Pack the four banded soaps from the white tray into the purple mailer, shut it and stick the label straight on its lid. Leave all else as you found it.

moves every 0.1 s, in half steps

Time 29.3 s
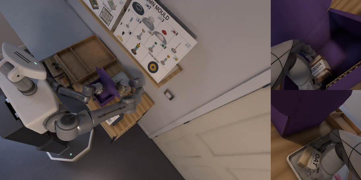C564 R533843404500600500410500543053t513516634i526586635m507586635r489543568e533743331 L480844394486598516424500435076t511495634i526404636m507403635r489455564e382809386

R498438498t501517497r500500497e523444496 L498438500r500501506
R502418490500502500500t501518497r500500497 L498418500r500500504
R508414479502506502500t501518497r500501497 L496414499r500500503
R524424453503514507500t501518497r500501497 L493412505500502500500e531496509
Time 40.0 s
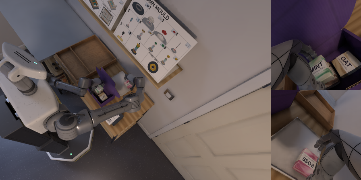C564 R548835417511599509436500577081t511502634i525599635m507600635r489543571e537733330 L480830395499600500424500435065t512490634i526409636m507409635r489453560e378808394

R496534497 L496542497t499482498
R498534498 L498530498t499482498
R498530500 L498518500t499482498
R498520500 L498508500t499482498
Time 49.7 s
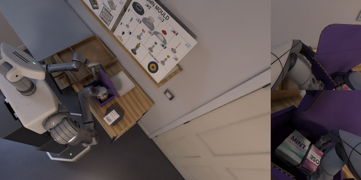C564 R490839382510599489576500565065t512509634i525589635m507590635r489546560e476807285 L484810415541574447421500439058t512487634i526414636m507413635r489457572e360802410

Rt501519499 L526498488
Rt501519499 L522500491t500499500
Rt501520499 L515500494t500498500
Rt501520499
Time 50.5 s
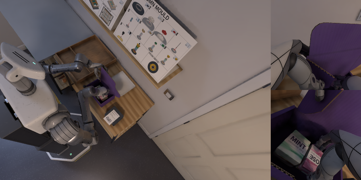C564 R490839382510599490576500565065t512509634i525589635m507590635r489546560e476807285 L488810413540574447421500439056t513486634i526414636m507413635r489457572e365802410

Rt501520499
Rt501519499
Rt501519499 Li500501500m500501500
Rt501519499 Lt500501500i500505500m500505500
Rt501520499 L499498494i500508500m500508500
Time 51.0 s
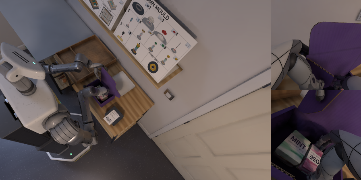C564 R490839382510599490576500565065t512509634i525589635m507590635r489546560e476807285 L488810413541574447421500439053t513485634i526416636m507416635r489457572e365802410

Rt501520499 Li500511500m500510500
Rt501519499 L501500492i500511500m500511500
Rt501519499 L503500494i500511500m500511500
Rt501519499 L503500494i500506500m500511500
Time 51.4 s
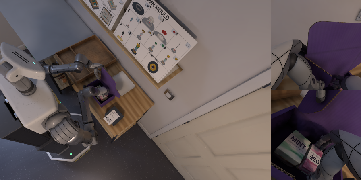C564 R490839382510599490576500565065t512509634i525589635m507590635r489546560e476807285 L488810412541574447421500439042t512487634i526428636m507428636r489457572e366803409

Rt501520499 L503498494i500507500m500505500
Rt501519499 Lt500496500i500502499m500501499
Rt501519499 L503498496t501484498i499507497m500504497r500500498
Rt501519499 L503500496t503469494i498512495m500511494r500500497
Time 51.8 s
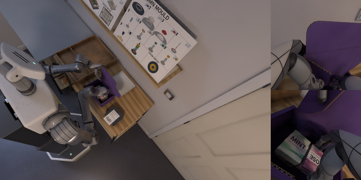C564 R490839382510599490576500565065t512509634i525589635m507590635r489546560e476807285 L489810412541574447421500439029t514480634i526435634m507435634r489457571e366803409

Rt501520499 L505500497t503462490i497516494m499515493r500500497
Rt501519499 L504498499t500480495i498512496m499508497r500500497
Rt501519499 Lt498488496i498514496m499511497r500500497
Rt501519499 Lt498489497i498514496r500500497
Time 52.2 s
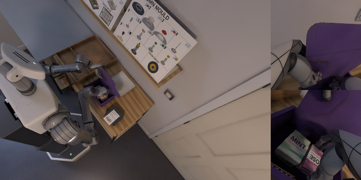C564 R490839382510599490576500565065t512509634i525589635m507590635r489546560e476807285 L490810412541574447421500439004t516464631i525444633m506444631r489456567e367803409

Rt501519499 L500498498t498486496i497515496m500511497r500500497
Rt501519499 L502498498t498484495m500510497r500499497
Rt501520499 Lt497486496i498509498m500508498r500499497
Rt501520499 Lt496490497i500506498m500505499r500499497
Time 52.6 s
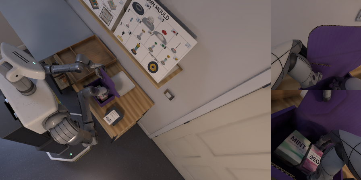C564 R490839382510599490576499565065t512509634i525589635m507590635r489546560e476807285 L490810412541574447421500439004t516467632i524447634m507447633r489456563e367803409

Rt501519499 Lt496493498i500505499m500503499
Rt501519499 Lt495495499i500503499m500502499r500499498
Rt501516499i499493500m500493499 Lt495495499i499504499
Rt500507500i500497500m500497500 Lt496482494i498509496m499507496r500499500
Rt500499500i500501500m500501500 Lt499468487i496515492m498513492
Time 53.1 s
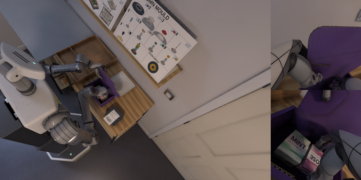C564 R490839382510599489576500565065t512508634i525590635m507590635r489546560e476807285 L490809412541574447421500439004t516468633i525448635m507448633r489454561e367803409

Lt499464484i495516491m498514491
Rt500499500i500501500m500501500 Lt500463484i495518492m498516491r500499500
Lt499464484r500499499
Rt500498500i500502500m500502500 Lt499464484i494519491
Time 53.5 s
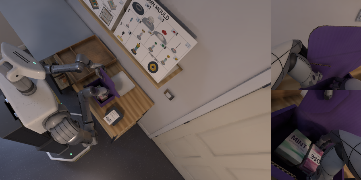C564 R490840382509599489576500565069t511507634i525592635m507592635r489546560e476807285 L490809412541574447421500439002t516467633i524448635m506449633r489453561e367803409

Rt499496500i500504500m500504500 Lt499463484m498516490
Lt499463484
R500500498t500499500i500504500m500503500r500498504 Lt498462483i495517491
R500498498t500502500i500502500r500497507 Lt498462483
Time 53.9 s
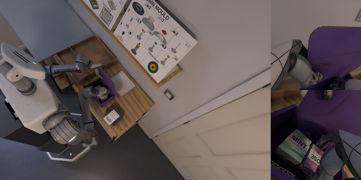C564 R490840382509599489576500565076t511503634i525596635m507596635r489546561e476807285 L490809412541574447421500439002t516468633i525449635m507449633r489453560e367803409

R500474498r500497507 L501502494t498462483
R500446498r500499505 Lt498463483
R500426498r500500503 L501504496t497463483
R500420498 Lt497463483
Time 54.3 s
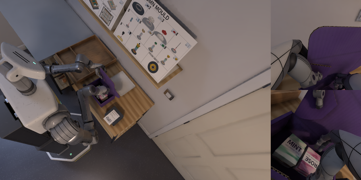C564 R490831382509599490576500565074t511505634i525597635m507595635r489543569e476807287 L490809412541574447421500439002t516467633i525449635m507449633r489453560e367803409

R506418491506502501500m499502500e513496516 L501504496t497463484
R513420480514504502500 Lt496463484
R522442465524508504500m499503500 Lt496463484
R528468452532512505500 L501506494t496463484i495517492
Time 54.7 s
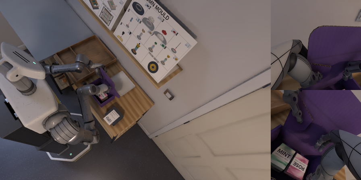C564 R493816379507600499578495562075t511505634i525597635m506597635r489543570e477807286 L490809412541574447421500439002t516467633i525449635m507449633r489453560e367803409

R531488446536512506500m500501500 Lt495463484
R532492444536512504500m501499500r500500501e486496392 Lt495463484
R531494446538512504500e480490391 L501508496t495463483i495516492
R531494448537512506500r500500501e471484392 Lt495463483
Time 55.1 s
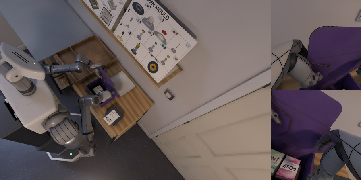C564 R499814370504597523583484553075t511505634i525597635m507597635r489543570e474806265 L490809412541574447421500439002t516468633i525449635m507449633r489453560e367803409

R531494448537514506500r500500501e463480394 Lt494463483
R529494448538514504500e458476400 Lt494463484
R529496448538512504500 L501510496t494463484
R529496448538512504500 Lt494463484
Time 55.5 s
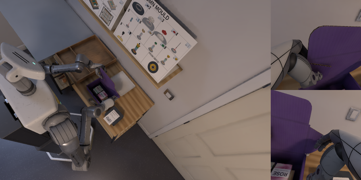C564 R505812361503588547588476540075t511505634i525597635m507597635r489543571e466802244 L490810412541574447421500439002t516467633i525449635m507449633r489453560e367803410

R531496448538514504500 Lt493463484
R531496450537514506500 Lt493463484
R534498457537508508500 Lt493463484
R540498466537504510500 Lt493463484
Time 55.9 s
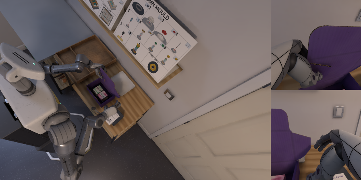C564 R512811352503573568592472526075t511505634i525597635m507597635r489543571e454796231 L490810412541574447421500439002t516467633i525449635m507449633r489453560e367803410

R549498486532494515500 L501512496t493463484
R556498505527486521500 Lt493463484
R561496522521478522500 Lt493464484i495516492
R560496532517474521500 L502512498t493463484
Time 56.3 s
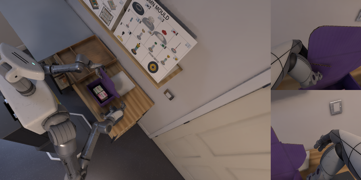C564 R522810353488558580593479530075t511505634i525597635m507597635r489543571e466792226 L490810412541574447421500439002t516468633i525449635m507449633r489453560e367803410

R557496538513472522500 Lt493463484i495515493
R556498540513470522500 Lt493463483i495514493
R557496538513470522500 L501514496t493463484i495513494
R557496538513472522500 Lt493463484
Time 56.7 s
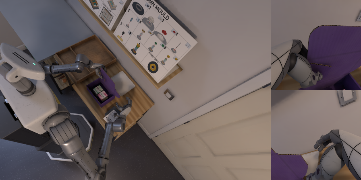C564 R532809361462546580588490547075t511505634i525597635m507597635r489543571e497780228 L490810412541574447421500439002t516467633i525449635m507449633r489453560e367803410

R556498540513472522500 Lt505462483i494519491
R556500542511472520500 Lt505462483
R544500550511472520500e616426580 Lt505462483i495519490
R526502561509474518500 Lt505462483
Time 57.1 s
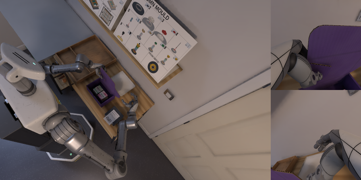C564 R542808370441531575578497563075t511505634i525597635m507597635r489543571e523764240 L490810413541574447421500439002t516467633i525449635m507449633r489453560e367803410

R495504564506482511500 L499516496t505461483
R472504558501492504500 Lt505462483
R469504537 Lt505462483
R483502515 Lt505462483
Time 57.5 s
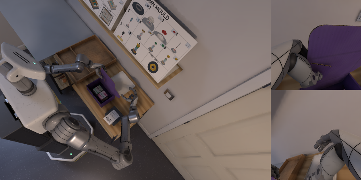C564 R539808381433525570572500569075t511505634i525597635m507597635r489543571e529764252 L490810412541574447421500439002t516467633i525449635m507449633r489453560e367803410

Lt505462483
Lt505462483
Lt505462483
Lt505462483
R498500502 L501516496t505462483
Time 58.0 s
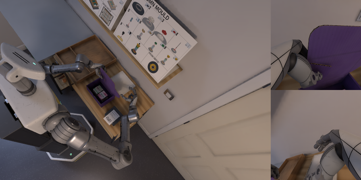C564 R538809381433526570572500569075t511505634i525597635m507597635r489543571e529765252 L490810412541574447421500439002t516467633i525449635m507449633r489453560e367803410

Lt505462483
Lt505462483
Lt505462483
Lt505462483
Lt505462483
R495500495t500502500i500496500m500497500 Lt505462483
R485504483t501505500i500494500m500495500 Lt505462483
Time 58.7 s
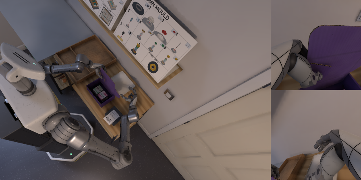C564 R538809381433526570572500569074t511506634i525596635m507596635r489543571e529765252 L490810412541574447421500439002t516467633i525449635m507449633r489453560e367803410

R474508471t501509500i500494500 Lt505462483
R463514465t501504500i500494500m500495500 Lt505462483
R450516469t501504500i500495500m500495500 Lt505462483
R441512476i500499500m500499500 Lt505462483
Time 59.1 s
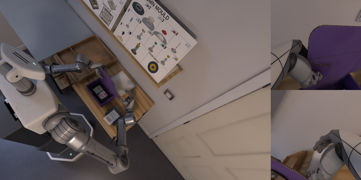C564 R531811375434526570573500569059t513514634i525588635m507590635r489543571e523767245 L490810412541574447421500439002t516467633i525449635m507449633r489453560e367803410

R435502487t501513499i500494500m500494499r500500499 Lt505462483i494518491
R435492501t502524496i499487499m499487498r500500497 Lt505462483
R439484514t499496500i500499500m500498500r500500501 Lt505462483
R447480528t498486501r500500501 Lt505462483
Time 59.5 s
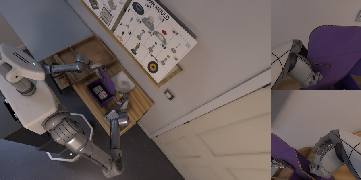C564 R519811374434526570573500569029t516534631i525579635m507580634r489543569e516773240 L490810412541574447421500439002t516468633i525449635m507449633r489453560e367803410

R456480535t496476503i501508501r500500502 Lt505461483
R465482539t497482501 Lt505461483
R476486537t498489500i500501500 Lt505462483
R486492534 Lt505462483
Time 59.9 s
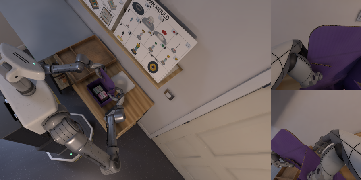C564 R511807381433526570572500569062t512508634i526587636m507586635r489543571e513778244 L490810412541574447421500439002t516467633i525449635m507449633r489453560e367803410

R493496531t500499500 Lt505462483
R498498526t500502500 Lt505462483
R499498518t501504500 Lt505462483
R500500510t501506500 Lt505462483
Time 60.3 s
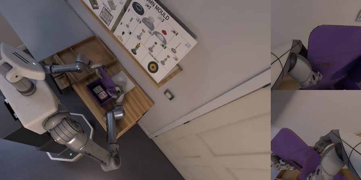C564 R511807386433526570572500569064t511506634i525587635m507586635r489543571e514780248 L490810413541574447421500439002t516467633i525449635m507449633r489453560e367803410

Rt501508500 Lt505462483
Rt501509500 Lt505462483
Rt501509500 Lt505462483
R500498500t501509500 Lt505462483
